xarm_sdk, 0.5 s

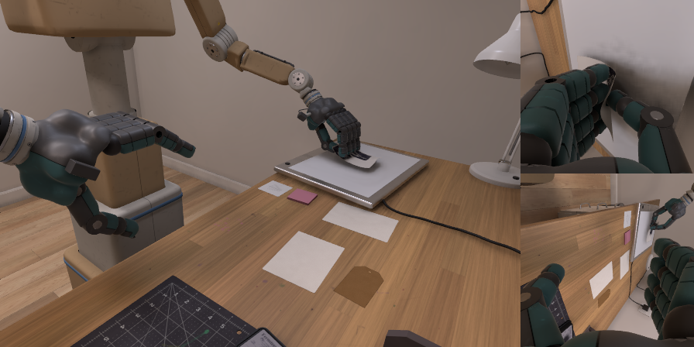R 436 -207 167, 7 81 -58, 6 58 81, 128, tips 0 -79 181, 43 75 184, 14 75 184, -14 75 184, -43 75 184. L 515 469 60, 73 -8 -68, -68 8 -73, 0, tips 0 13 182, 43 -8 184, 14 -8 184, -14 -8 184, -43 -8 184. Camera 860 -484 405, -53 74 -41, 81 59 3
right.set_servo_cartesian([435.9, -207.4, 167.4, 125.6, -0.5, 175.0])
right.set_gripper_position(698)
right.move_thumb(0.0, -78.8, 180.8)
right.move_index(42.7, 75.5, 183.9)
right.move_middle(14.2, 75.5, 183.9)
right.move_ring(-14.2, 75.5, 183.9)
right.move_little(-42.7, 75.5, 183.9)
left.set_servo_cartesian([514.6, 469.1, 60.2, -133.1, 0.2, -96.7])
left.set_gripper_position(0)
left.move_thumb(0.0, 12.6, 181.7)
left.move_index(42.7, -7.9, 184.2)
left.move_middle(14.2, -8.0, 184.2)
left.move_ring(-14.2, -8.0, 184.2)
left.move_little(-42.7, -7.9, 184.2)

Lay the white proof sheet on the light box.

right.set_servo_cartesian([435.8, -207.3, 167.4, 125.5, -0.5, 175.0])
right.set_gripper_position(702)
right.move_thumb(0.0, -79.4, 180.6)
right.move_index(42.7, 75.9, 183.8)
right.move_middle(14.2, 75.9, 183.8)
right.move_ring(-14.2, 75.9, 183.8)
right.move_little(-42.7, 75.9, 183.8)
left.set_servo_cartesian([514.8, 468.9, 58.6, -133.1, 0.4, -96.7])
left.move_thumb(0.0, 6.9, 179.7)
left.move_index(42.7, -5.9, 183.2)
left.move_middle(14.2, -4.9, 183.3)
left.move_ring(-14.2, -4.9, 183.3)
left.move_little(-42.7, -5.9, 183.2)
